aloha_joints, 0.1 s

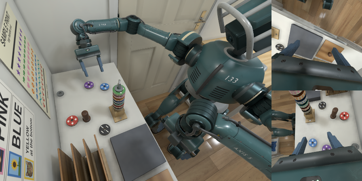R joints 100 65 -93 66 -51 92 -81, 502 -391 155, 4 61 -79, 100 -8 -1, 70. L joints 105 29 -88 99 105 -97 71, 435 84 167, 0 0 -100, 0 100 0, 110. Torso joints 266. Base. Camera 680 88 637, -46 -44 -77, -79 60 13
[1.834, 0.500, -1.540, 1.727, 1.825, -1.688, 1.247, 1.00, 1.741, 1.141, -1.630, 1.159, -0.892, 1.612, -1.414, 0.63, 0.266, 0.000, 0.000, 0.000]

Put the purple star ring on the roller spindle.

[1.834, 0.499, -1.540, 1.726, 1.825, -1.688, 1.246, 1.00, 1.661, 1.100, -1.642, 0.965, -0.933, 1.624, -1.578, 0.63, 0.266, 0.000, 0.000, 0.000]
